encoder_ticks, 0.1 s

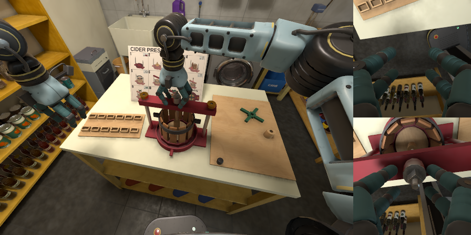R joints 111 14 -101 79 -70 89 -5, 496 -22 1083, 0 -2 -100, -38 -92 2, 39, tips 19 -27 131, 19 28 131, -19 27 131, -19 -27 131. L joints 104 69 -85 112 -79 105 -70, 421 300 1105, 0 0 -100, -40 -91 0, 43, tips 19 30 131, 19 -30 131, -19 -29 131, -19 29 131. Torso joints 725. Base. Head -4 50. Camera 131 -4 1421, 64 -5 -77, -7 -100 0
3308,2209,894,2943,1255,3061,1988,39,19,-27,131,19,28,131,-19,27,131,-19,-27,131,3226,2838,1082,3320,1154,3238,1253,43,19,30,131,19,-30,131,-19,-29,131,-19,29,131,725,0,0,2048,2002,2614

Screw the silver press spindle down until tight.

3286,2246,928,2980,1218,3078,1568,39,19,-28,131,19,28,132,-19,27,131,-19,-27,131,3226,2838,1082,3320,1154,3238,1253,43,19,30,131,19,-30,131,-19,-29,131,-19,29,131,725,0,0,2048,2002,2614
